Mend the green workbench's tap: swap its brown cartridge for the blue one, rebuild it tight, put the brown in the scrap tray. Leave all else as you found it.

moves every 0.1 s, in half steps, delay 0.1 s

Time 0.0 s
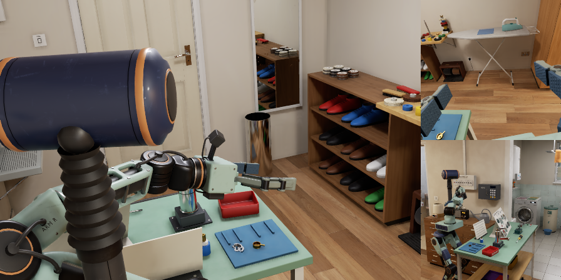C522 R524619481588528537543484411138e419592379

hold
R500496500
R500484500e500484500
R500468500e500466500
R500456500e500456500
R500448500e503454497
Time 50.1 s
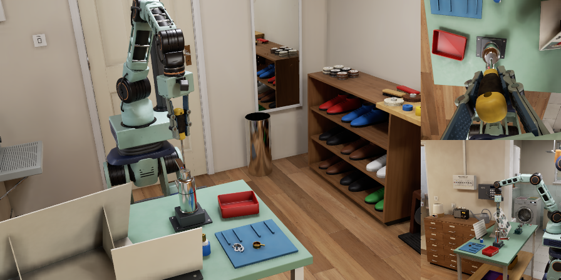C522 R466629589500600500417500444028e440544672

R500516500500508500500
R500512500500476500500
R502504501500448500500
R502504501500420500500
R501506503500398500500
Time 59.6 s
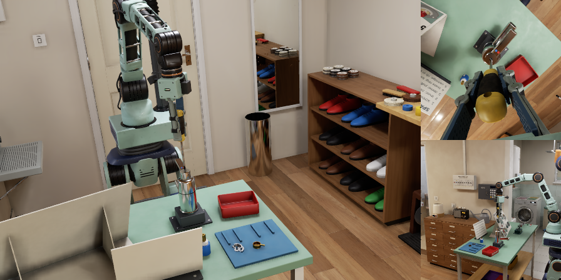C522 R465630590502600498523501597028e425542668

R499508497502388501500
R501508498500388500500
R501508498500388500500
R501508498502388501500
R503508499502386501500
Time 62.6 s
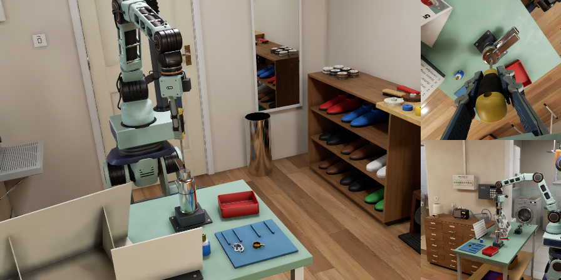C522 R464628590502600499527501596028e424542668

R503500503500610500500
R501498503500610500500
R502498501500610500500
R504500502500612500500
R504500500500610500500
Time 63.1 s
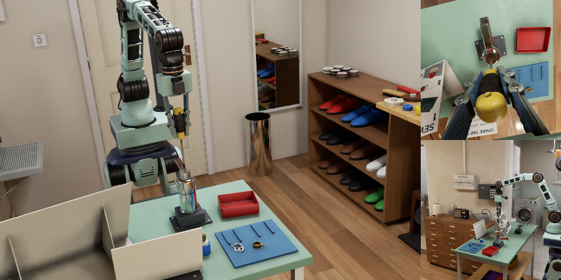C522 R465628591501600498597500525028e428542670

R503500499500608500500
R501500498500610500500
R501500498500610500500
R503498499500610500500
R503498499500610500500
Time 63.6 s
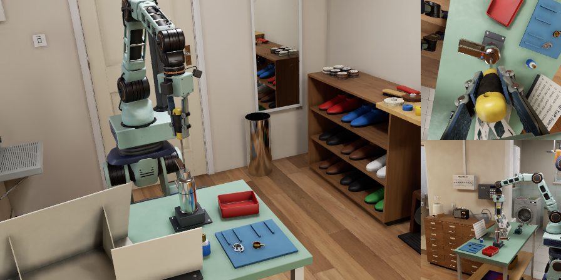C522 R466628590500600499571499429028e432542671

R501500498499610502500
R501500498500610500500
R502500496500610500500
R500500496500610500500
R499500497499608502500
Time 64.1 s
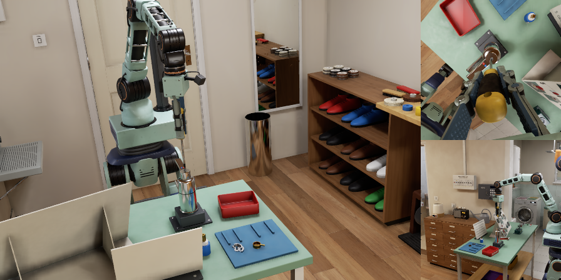C522 R466628590500600500475500403028e436543671

R498498499500606500500
R498498499500590500500
R498500499500566500500
R498510499499538502500
R500518500500508500500
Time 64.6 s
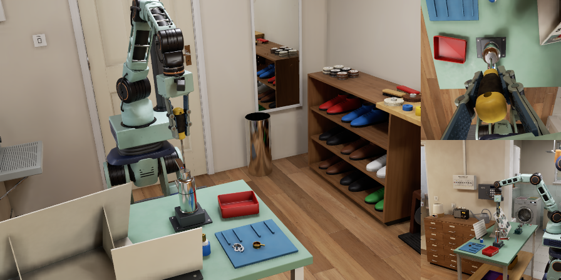C522 R466629589501600500413501451028e439544672

R500512500500476500500
R502504501500448500500
R502506501500420500500
R502506501500398500500
R501506503500390500500
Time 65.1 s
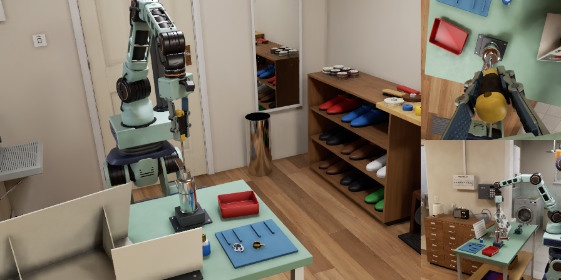C522 R466630590500600500442500419028e439544671

R501506503500388500500
R499506502500388500500
R499506502503386499500
R499506502502388501500
R499506502502386501500
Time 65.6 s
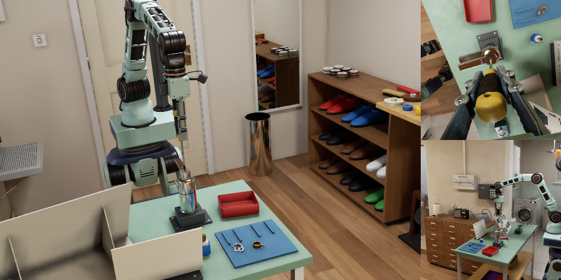C522 R466630590500600499540499408028e434543671

R498506504502388501500
R497506501503388499500
R497506501503388499500
R497506501502386501500
R497506501500386500500
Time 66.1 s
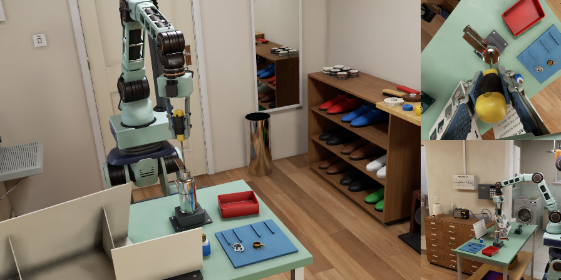C522 R465630590501600498599499488028e430542670

R496506500500388500500
R496506498502388501500
R498506499502388501500
R498508499502388501500
R498508499500388500500
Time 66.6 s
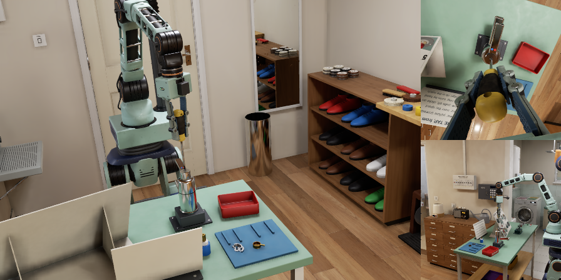C522 R465630590502600498560500580028e426542669

R499508497502388501500
R499508497502386501500
R499508497502386501500
R501508498500388500500
R501508498500388500500
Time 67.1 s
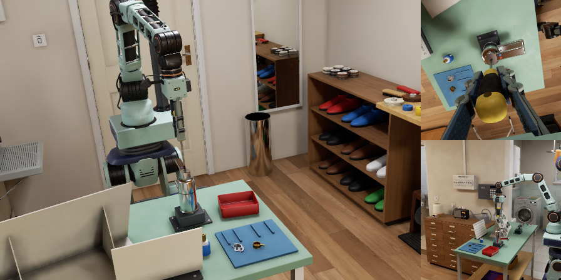C522 R465630590502600499461502592028e422543666

R501508498502388501500
R503508499502386501500e480510480
R503508499500388500500
R503508499500388500500
R503508499502392501500
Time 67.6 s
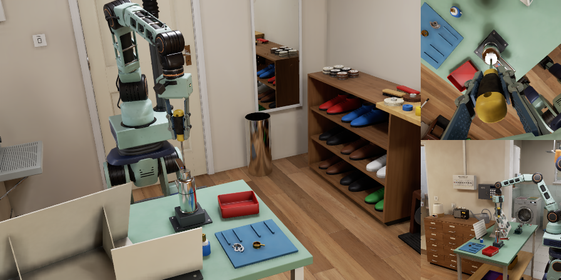C522 R465629589501600500401501514028e418544662

R503508499502408501500
R500508500501430498500
R500508500501460498500
hold
hold
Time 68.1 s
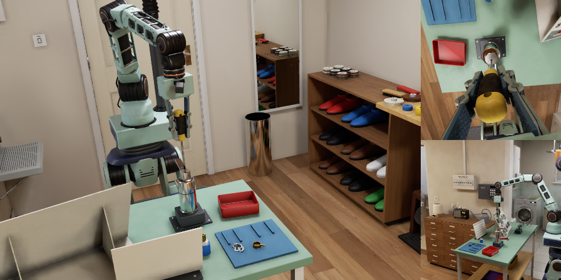C522 R466629589500600500412500453028e415546660

R500508500
hold
R500498500
R500490500500504500500
R500488500500524500500
R500494500500550500500
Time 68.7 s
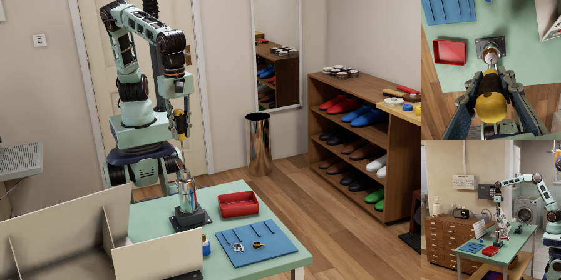C522 R466628589500600500410501456028e415545660

R498498499500580500500
R496500498500600500500
R497500501500608500500
R497498501500610500500
R497498501499610502500
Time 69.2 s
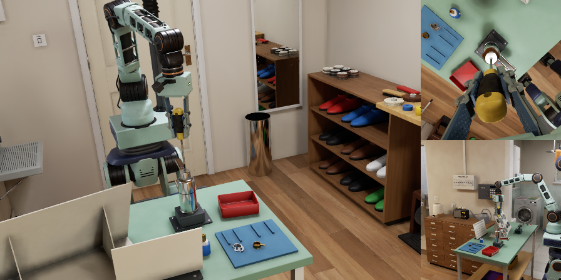C522 R465628589502600500408501538028e418544662

R497500501499610502500
R499500502500610500500
R498498504500608500500
R498500504500610500500
R500500504500610500500
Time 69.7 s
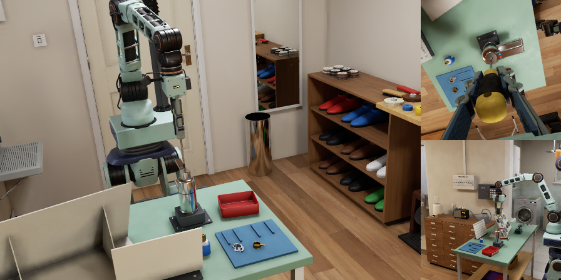C522 R465628590502600499486501599028e422543666

R501500503500610500500
R501498503500610500500
R501498503500610500500
R502500501500608500500
R502500501500610500500
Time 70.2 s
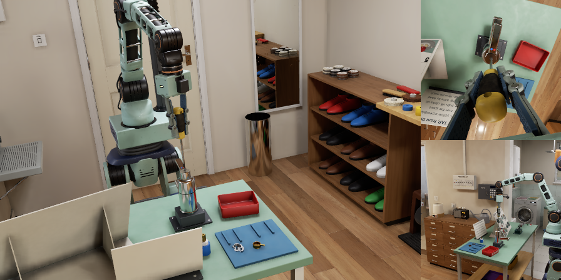C522 R465628591502600498578500562028e425542669

R502500501500610500500
R504500502500610500500
R504500500500610500500
R503500499500610500500
R501498498500610500500
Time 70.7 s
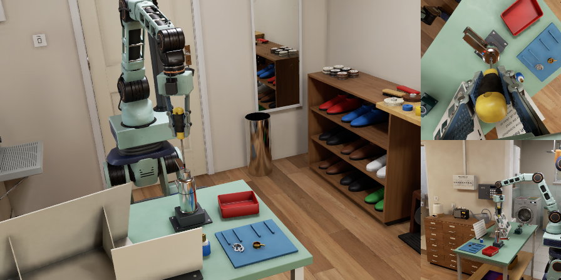C522 R466628591500600498593499464028e429542670

R501498498500610500500
R503500499500610500500
R503500499500608500500
R501498498500610500500
R499498497500612500500
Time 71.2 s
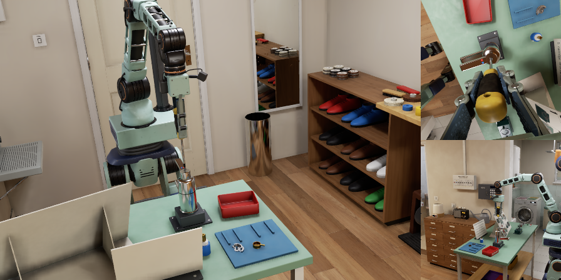C522 R466628590500600499517499401028e433543671

R500500496500610500500
R500500496500610500500
R497500497499608502500
R498500499500590500500
R499500502500566500500
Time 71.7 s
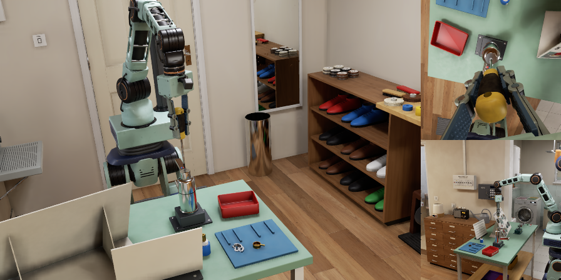C522 R466628589500600500425500434028e438544671

R497508501500536500500
R498516499500508500500
R501514498500478500500
R502506501500452500500
R502504501500428500500
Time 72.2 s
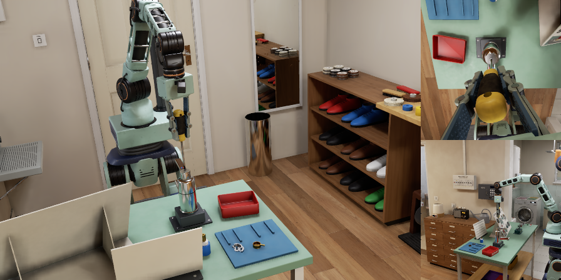C522 R466630589500600500418501443028e439544671

R502504501500410500500
R501504503500400500500
R501504503500398500500
R501506503500400500500
R501506503502400501500
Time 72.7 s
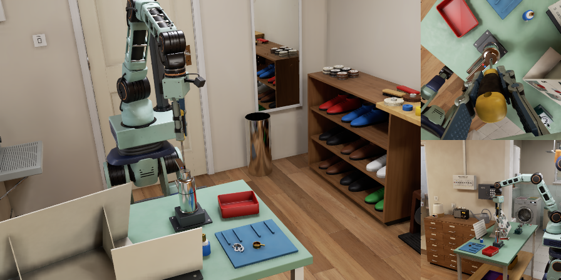C522 R466630590500600499490499401028e436543671

R499506502502398501500
R498506504502398501500
R498506504500398500500
R497506503502400501500
R497506501502418501500
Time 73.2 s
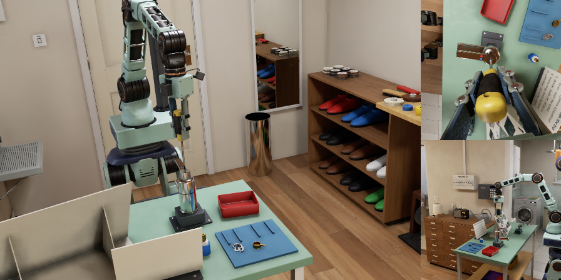C522 R466630591500600498574499433028e432542671

R497506501502438501500
R497506501502464501500
hold
hold
R500500500
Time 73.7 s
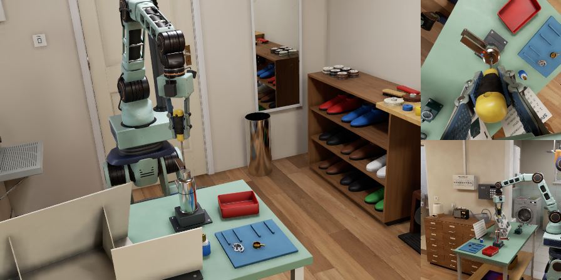C522 R466630591500600498594499465028e430542670

R500490500
R500474500
R499460502
R492458503500502496500
R481470503501506494500
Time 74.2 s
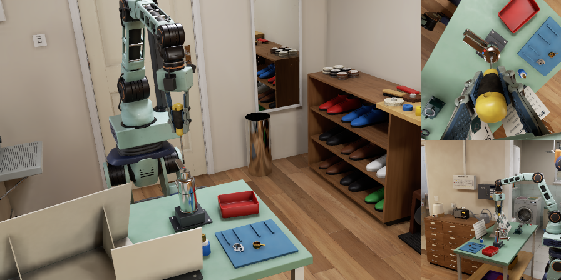C522 R465624591500600498594499465028e430542671

R464494506500510489500
R450518509503514484500
R431538513505520478500
R417552514507524475500
R411558517508526473500
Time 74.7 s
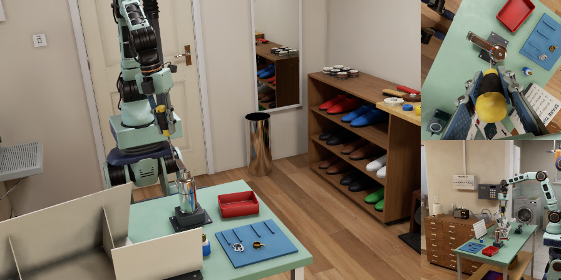C522 R452627593515599500587487453028e422538676

R411558517508526473500
R409556517510526474500
R412556516512526473500
R412560516514526473500
R415564515517526472500
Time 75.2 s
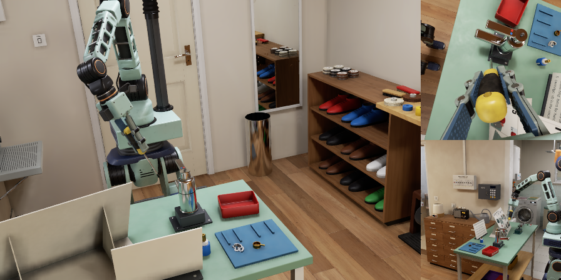C522 R427643597541591502567471431028e412538674

R419568510517526471500
R423574510521528468500
R430578506527530464500
R435584504530530463500
R443590501532528462500
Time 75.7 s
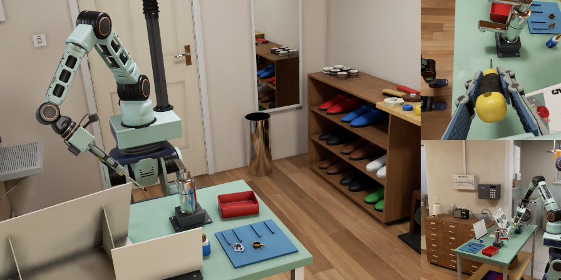C522 R406663600568573505536472411028e396551654

R447590501536526459500
R452590500538524460500
R456590500536520463500
R470584500527514475500
R484574502515508487500
